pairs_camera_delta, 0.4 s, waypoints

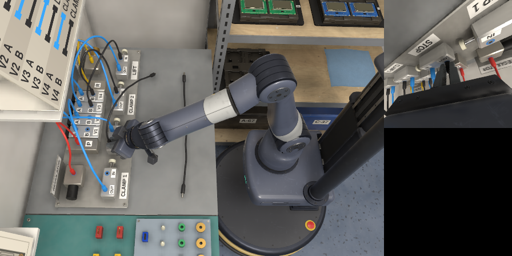R -251 46 1112, -67 14 73, -34 82 -47, 11. Base. Camera 1073, 4 -48 -88

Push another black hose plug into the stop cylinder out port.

position x=+0 y=+0 z=-1 rotation rx=+0.0 ry=+0.0 rz=+0.0 grip=+12 | base forward=+0 left=+0 turn_left=+0.0
